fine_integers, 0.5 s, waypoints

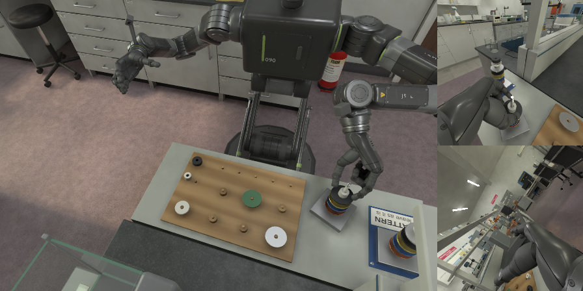R 377 -380 1044, 54 83 15, 83 -55 2, 96, tips 15 -12 123, 21 106 124, 4 106 125, -13 107 122, -28 104 102. L 537 215 919, 52 -27 -81, -49 -87 -2, 21, tips 15 -22 124, 15 -73 125, 7 -43 72, -10 -40 62, -22 -40 55. Base. Camera 925 40 1513, -58 -21 -78, -28 96 -5
37749,-38017,104440,-14762,-8198,-17382,9600,1493,-1202,12307,2112,10565,12424,394,10633,12532,-1255,10668,12163,-2816,10436,10223,53731,21544,91938,27712,-7256,8983,2073,1543,-2196,12436,1545,-7265,12549,659,-4274,7159,-992,-4010,6201,-2155,-3970,5545,0,0,0

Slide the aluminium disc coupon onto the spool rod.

37707,-38040,104447,-14760,-8210,-17382,9600,1492,-1200,12307,2112,10562,12425,393,10631,12533,-1256,10666,12164,-2816,10434,10224,56661,18197,98001,27713,-7268,8966,4160,1543,-796,12436,1545,-8565,12549,658,-4326,7358,-998,-4034,6543,-2181,-3956,5913,-21,95,2
